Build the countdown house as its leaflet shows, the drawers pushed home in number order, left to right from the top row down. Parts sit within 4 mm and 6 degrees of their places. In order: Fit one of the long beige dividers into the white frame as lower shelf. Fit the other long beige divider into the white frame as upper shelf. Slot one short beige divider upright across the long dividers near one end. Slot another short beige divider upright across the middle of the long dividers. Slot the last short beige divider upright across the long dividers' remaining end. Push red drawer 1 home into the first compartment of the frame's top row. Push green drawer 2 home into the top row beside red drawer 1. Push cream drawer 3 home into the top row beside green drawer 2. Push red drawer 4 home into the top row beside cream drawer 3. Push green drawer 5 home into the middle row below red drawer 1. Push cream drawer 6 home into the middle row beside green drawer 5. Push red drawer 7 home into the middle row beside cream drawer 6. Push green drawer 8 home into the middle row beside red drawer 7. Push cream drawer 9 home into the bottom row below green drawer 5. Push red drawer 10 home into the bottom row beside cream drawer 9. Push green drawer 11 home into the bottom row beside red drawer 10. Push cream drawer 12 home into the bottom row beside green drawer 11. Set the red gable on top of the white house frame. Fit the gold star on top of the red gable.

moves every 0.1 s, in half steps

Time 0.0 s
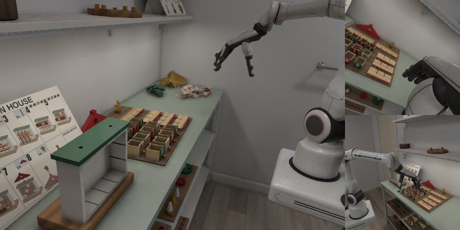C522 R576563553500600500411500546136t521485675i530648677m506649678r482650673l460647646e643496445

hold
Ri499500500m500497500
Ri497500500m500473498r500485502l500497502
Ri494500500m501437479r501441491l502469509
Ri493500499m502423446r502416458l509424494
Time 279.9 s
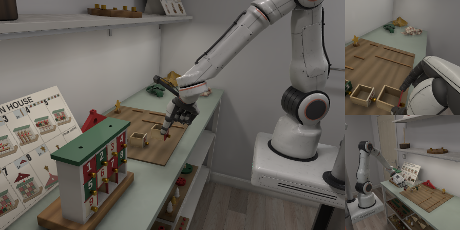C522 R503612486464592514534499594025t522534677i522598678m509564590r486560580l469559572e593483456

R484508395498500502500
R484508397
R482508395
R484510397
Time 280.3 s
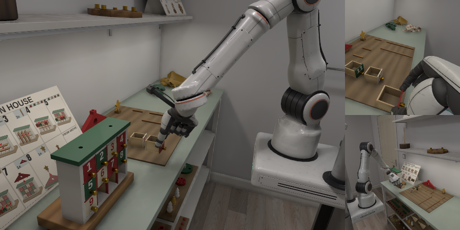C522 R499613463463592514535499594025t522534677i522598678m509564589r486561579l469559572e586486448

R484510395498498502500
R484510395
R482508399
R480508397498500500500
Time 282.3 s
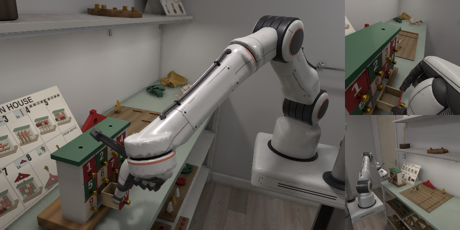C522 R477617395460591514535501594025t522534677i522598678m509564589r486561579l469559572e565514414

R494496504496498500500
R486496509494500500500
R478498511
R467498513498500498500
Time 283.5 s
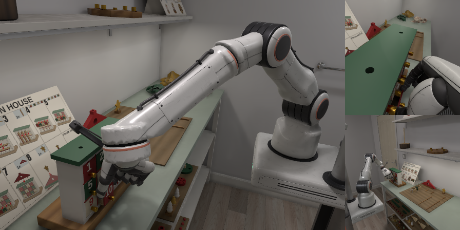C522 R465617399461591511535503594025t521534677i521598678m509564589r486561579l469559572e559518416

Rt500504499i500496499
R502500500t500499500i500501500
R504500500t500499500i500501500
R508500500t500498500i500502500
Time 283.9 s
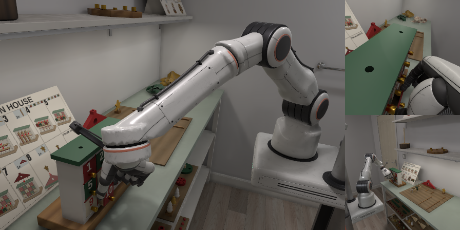C522 R465617399461591511535503594028t521532677i521599678m509564589r486561579l469559572e559518416

R512500500t500498500i500502500
R522500497502500502500t500496500i500504500
R530500499m500500501r500500501l500500501
R531504513504500502500t500498500i500503500m500499507r500499502l500499502
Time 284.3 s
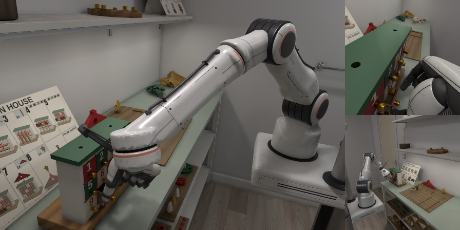C522 R470618399460591512535503594034t521528677i521603678m509564589r486561580l469559572e561516415

R523510529504500504500m500497510r500497509l501497507
R513508529t500501500m500498511r500498506l502496507
R505502522502500502500m500500509r500496506l501498508
R495500514m500501506r500499507l501499505
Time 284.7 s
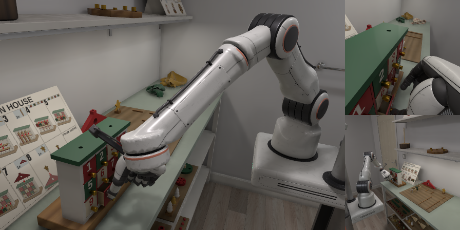C522 R472620404458590514534501594033t521529677i521604678m509561602r486557588l470555581e563513417

R486500511502502500500l500501504
R480498509m500500502l501500503
R478498511
R482498509
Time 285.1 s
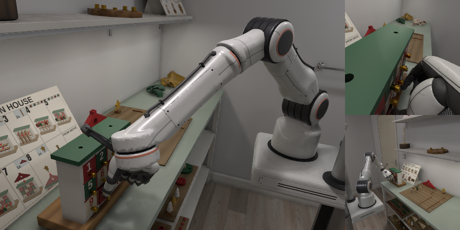C522 R467620406458590515535500594033t521529677i521605678m509561605r486557593l470555585e560515417

R490498504
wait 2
Rt501500500
R502498502
hold
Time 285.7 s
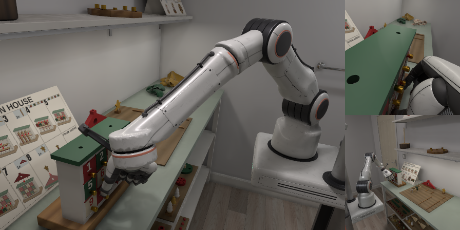C522 R466620406458590515535500594033t521529677i521605678m509561605r486557593l470555585e560516417

R508498500
R516498497
R532498497
R544496500
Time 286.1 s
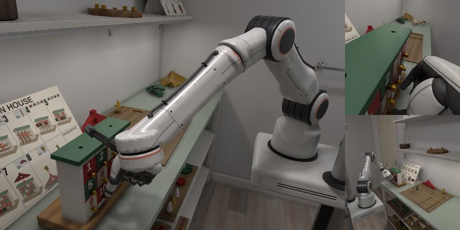C522 R470620406458589515535500594033t521529677i521605678m509561605r486557593l470555585e561514417

R551494524
R550494554
R541494578
R536492595
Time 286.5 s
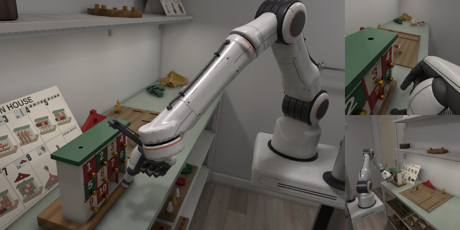C522 R480619418457589515534501594033t521529677i521605678m509561605r486557593l470555585e568505423

R530490603
R522490605502502500500
R510490604
R498490608
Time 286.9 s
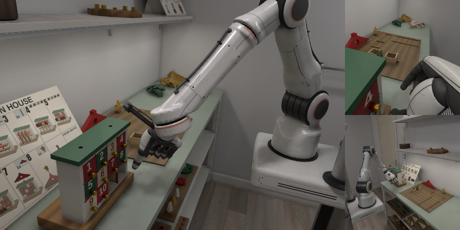C522 R483618441457589515534501594033t521529677i521605678m509561605r486557593l470555585e573496435

R486488605
R476488603502502500500
R468488605
R464488604
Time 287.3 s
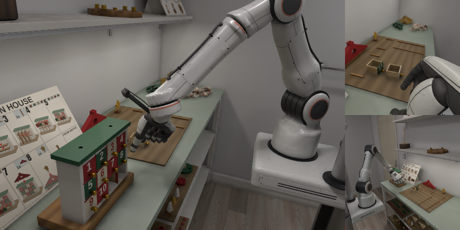C522 R478616463458589515535501594033t521529677i521605678m509561605r486557593l470555585e573493444

R462488602504502502500
R460488602
R462490600
R462492598
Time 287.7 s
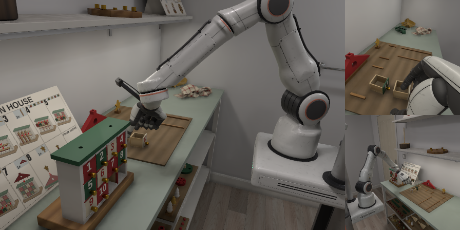C522 R469614485458589516536500593033t521529677i521605678m509561605r486557593l470555585e570494452

R464498594502502502500
R465504585
R475514563
R486520541
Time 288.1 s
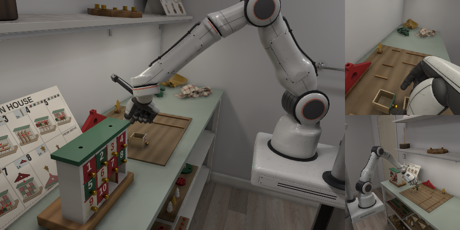C522 R463616500458589516536500593033t521529677i521605678m509561605r486557593l470555585e564497459

R495516520
R498510508
R500504502
hold
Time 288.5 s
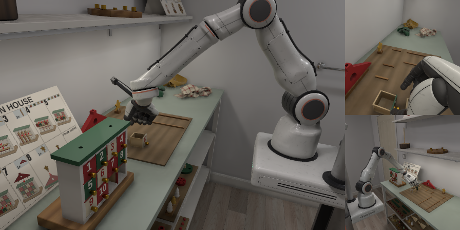C522 R462618503457589517536500593033t521529677i521605678m509561605r486557593l470555585e562499460

R502498500500500502500
hold
hold
R500508502500502500500
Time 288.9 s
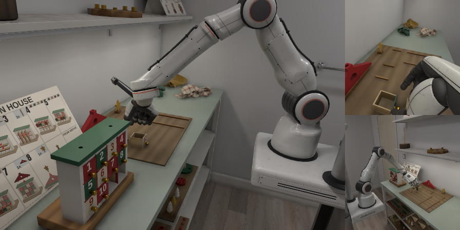C522 R462619503456588517536500593033t521529677i521605678m509561605r486557593l470555585e562499459

R500520502
R500532502
R498536502
R494528504500502500500
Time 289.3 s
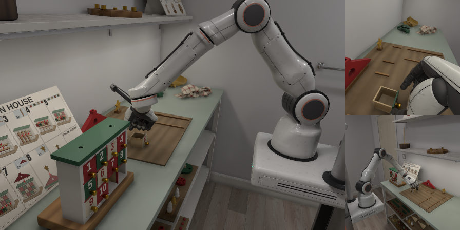C522 R461626503457589517537500593033t521529677i521605678m509561605r486557593l470555585e559502459

R488516506
R488504506
R492500504
hold
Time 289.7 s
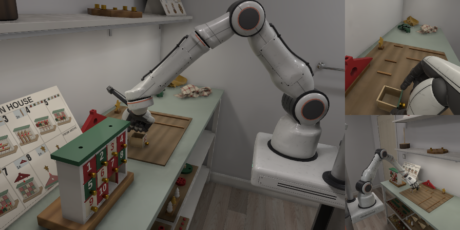C522 R458627504457589518538500593033t521529677i521605678m509561605r486557593l470555585e556505460

R502498502
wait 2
Rt500503500i500496500
Rt500505500i500494500
hold
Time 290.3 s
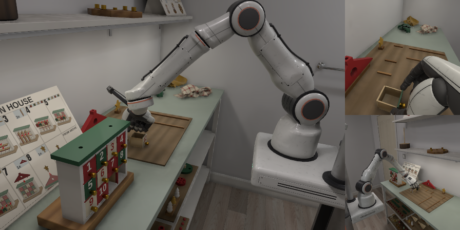C522 R459627504457589518538500593029t522531677i521602678m509561605r486557593l470555585e556505460

Rt500504500i500494500
Rt499500500i500498500
Rt500505499i501493499m500500499r500500499l500500499
Rt501511498i502488497m500500496r500500496l500500496
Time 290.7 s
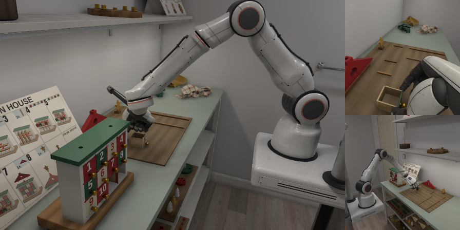C522 R459627504457589518538500593026t521533677i522599678m509561604r486557593l470555584e556505460

Rt501515497i502485496m500500495l501500496
Rm500500495r500500496l501501496
R502492500t501516497i501486497m500500495r500500496l501501496
R502482500m500500496r500500496
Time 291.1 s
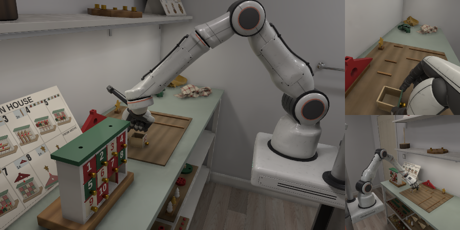C522 R459627504457589518538500593024t521533677i522597678m509562599r486557588l470556579e556505460

R502464502m500500496r500501496l500501497
R502450500m500500496r500501496l500501497
R508444492
R513446479500500502500m500500496r499501496l500501497
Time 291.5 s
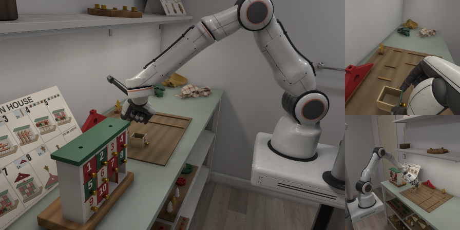C522 R459616503457588518538500593024t521534677i521598678m509562593r486558583l470558575e561500460

R526460457
R537478434m500501497r499501497l500501498
R547494420502498500500m500502498r500502498l500501498
R548500412
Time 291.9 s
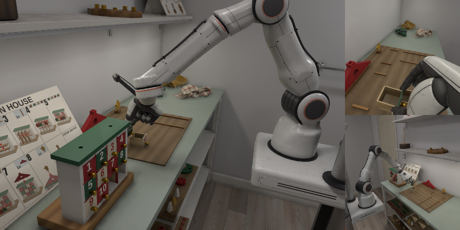C522 R467612488456588518537499593025t521534677i521598678m509563590r486559580l469559572e568495455

R552504408500500502500
R552506410
R552508410
R552508408
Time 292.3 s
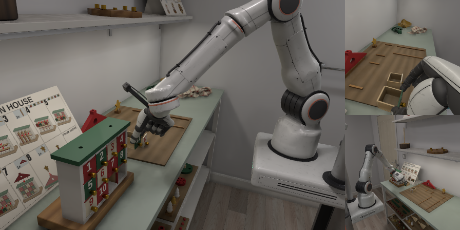C522 R478613468455587519537500593025t521534677i521598678m509564589r486560579l469559572e573493447

R550508408500498500500
R550508408
R548508408498498500500
R544508406
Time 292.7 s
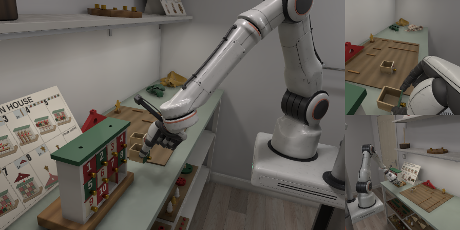C522 R489615447454587519536499593025t521534677i521598678m509564589r486560579l469559572e577492439

R532510403
R520510399498500500500
R504508396
R488506398498498500500
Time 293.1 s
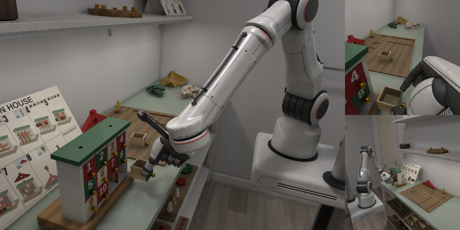C522 R491617425453586519537499593025t521534677i521598678m509564589r486560579l469559572e576496429

R474504409
R469502417498498502500
R466498441
R464498463
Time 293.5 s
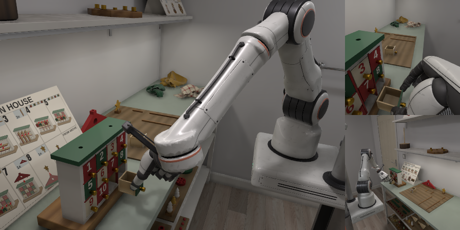C522 R485617409453586519536499593025t521534677i521598678m509564589r486560579l469559572e571504420

R473498485
R484498497
hold
hold
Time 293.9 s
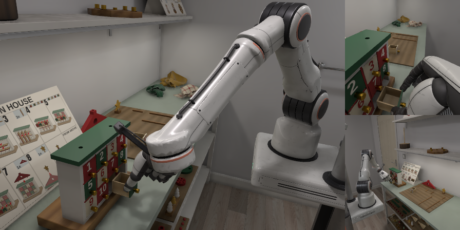C522 R482617408453586518536500593025t521534677i521598678m509564589r486560579l469559572e569506419

hold
R498498502
R494496504496500500500
R490496506
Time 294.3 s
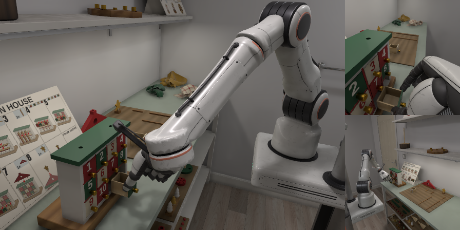C522 R480617408453586517536502593025t521534677i521598678m509564589r486560579l469559572e569506419

R486496507496500500500
R480500509
R475500513
R469500513
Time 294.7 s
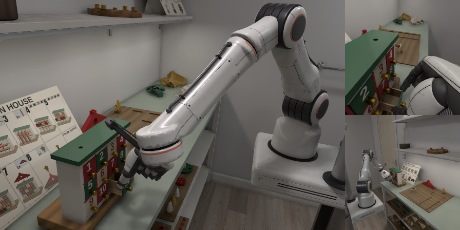C522 R475617410453587516536503593025t521534677i521598678m509564589r486560579l469559572e567507420

R465498513
R471500513
R480500509
R490498504
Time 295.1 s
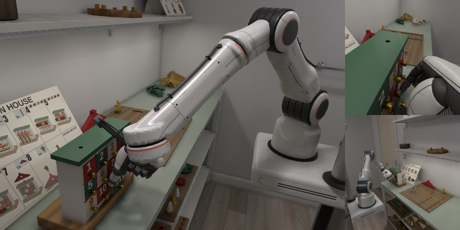C522 R469617412453587516536503593025t521534677i521598678m509564589r486560579l469559572e564510421

hold
Rt503515497r499501500
hold
Rt502512498i501489498r500501500
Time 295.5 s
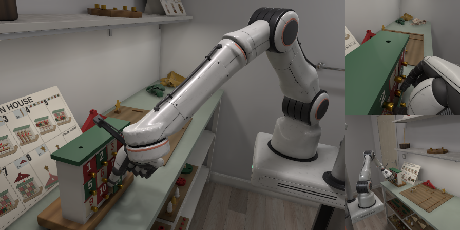C522 R469617412453587516536503593025t521534677i521598678m509564589r485561579l469559572e564510421

Rt500504499i500496499r501500500
R502500502t499499500i500501500
Rt499498500r500499500
R504500500t500498500i501502500
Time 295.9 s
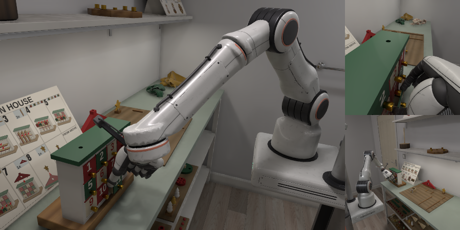C522 R469618412453587516536503593028t521532677i521600678m509564589r486560580l469559572e564510421

R508500500t500498500i500502500
R514500497t500496500i500504500
R524498497500500498500m500500502r500500501l500499501
R530500501t500498500m500499508r500498506l501498505
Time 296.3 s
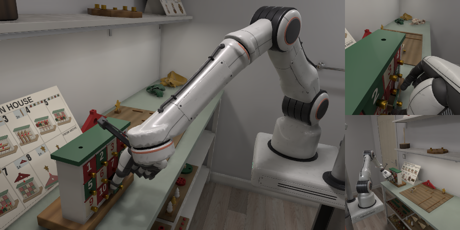C522 R473618411453587516536502593034t520528677i521604678m509564590r486560580l469559572e565509421

R529504515500498496500t501500500m500497510r500498505l501496506
R521508529m500498511r500498510l501498508
R511506532502500496500m499500508l501499504
R503502524502500496500r500500506l501500503
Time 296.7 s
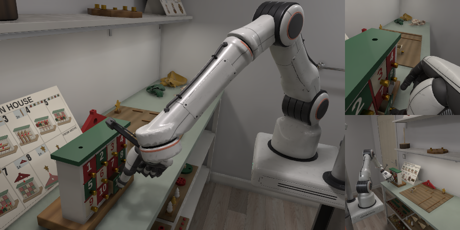C522 R476620416455588516535501594033t521529677i521604678m509561603r486557591l470556580e567506423

R495500514m500501503r500500503l501500502
R486500511r499500503l500500503
R480498509
R478498509l500500502
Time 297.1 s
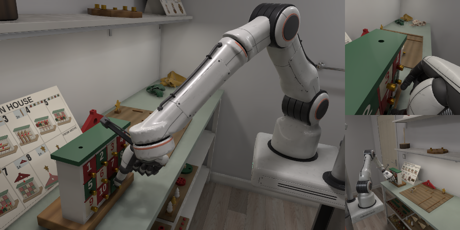C522 R473620419456588516535500594033t521529677i521604678m509562605r486557594l469556583e565507423

R484498509
R492498506
R498496502
hold
hold
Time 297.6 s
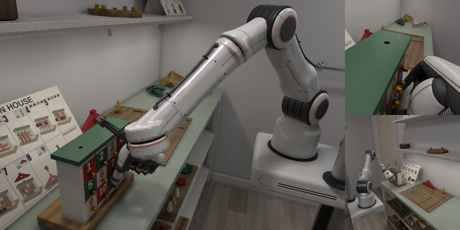C522 R471620419456588516535500594033t521529677i521604678m509562605r485557594l469556584e563508424

hold
R508498500
R516498497
R530498497
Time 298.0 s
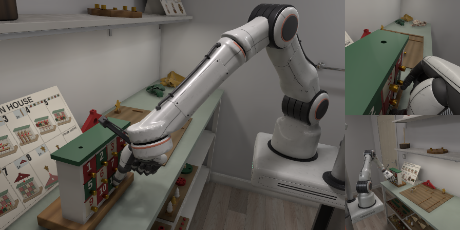C522 R472620419456588516535500594033t521529677i521604678m509562605r485557594l469556584e564507424

R542498502
R547496528500498500500
R542492556500496500500
R531490583
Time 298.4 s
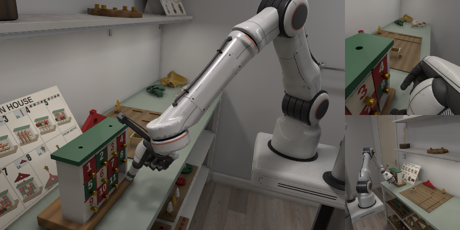C522 R481619424455588515533501594033t521529677i521604678m509562605r485557594l469556584e570501427

R522490597500498498500
R514490606500496498500
R510488608
R508486608502498500500
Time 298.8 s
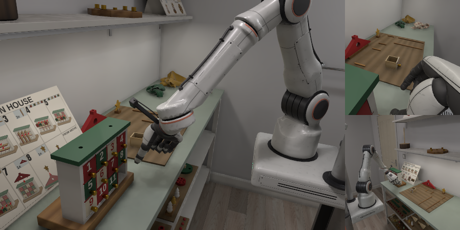C522 R484617449455588513530501595033t521529677i521604678m509562605r485557594l469556584e575493439

R504486610502498500500
R503486612502498500500
R502486610502498500500
R504488606502498500500
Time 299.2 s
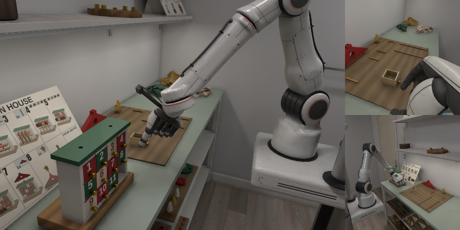C522 R484615470455589512528501596033t521529677i521604678m509562605r485557594l469556584e580489449

R502490608504498500500
R502494604
R502500594502498500500
R503512568
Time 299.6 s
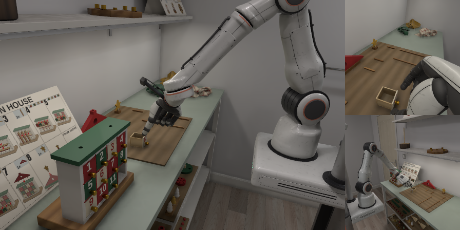C522 R485615492455589511525501597033t521529677i521604678m509562605r485557594l469556584e583487457

R502520546502500502500
R501520522
R500512508
R500504502
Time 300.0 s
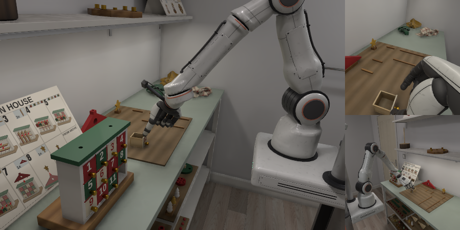C522 R485618498455588511525501597033t521529677i521604678m509562605r485557594l469556584e580488459

R502500500502500500500
hold
hold
R500508502
